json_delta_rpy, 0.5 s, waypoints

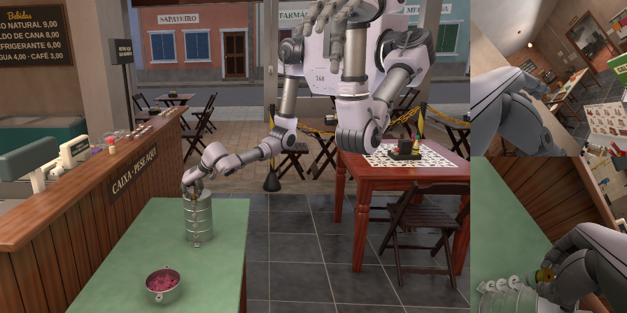R 419 -410 1022, -20 -22 -96, 75 -66 -1, 17, tips 15 32 124, 22 64 125, 5 65 125, -11 40 61, -27 38 55. L 566 291 1588, 57 5 -82, -82 -2 -57, 96, tips 15 12 123, 26 -105 124, 5 -106 125, -16 -106 122, -40 -102 103. Base. Camera 1082 676 1601, -60 -74 -31, -77 64 -3

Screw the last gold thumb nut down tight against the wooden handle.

{"right": {"position": {"x": 1.9, "y": -1.7, "z": 0.1}, "rotation": {"roll": -1.0, "pitch": 0.4, "yaw": -42.3}, "grip": 0.03, "thumb": {"thumb_x": 2.0, "thumb_y": 20.0, "thumb_z": -7.0}, "index": {"index_x": -1.0, "index_y": -9.6, "index_z": -2.8}, "middle": {"middle_x": 0.0, "middle_y": -10.6, "middle_z": -4.0}, "ring": {"ring_x": 0.0, "ring_y": 0.5, "ring_z": -3.6}, "little": {"little_x": 0.0, "little_y": 0.5, "little_z": -2.3}}, "left": {"position": {"x": -0.2, "y": -0.2, "z": 0.1}, "rotation": {"roll": 0.0, "pitch": 0.1, "yaw": 0.0}}}
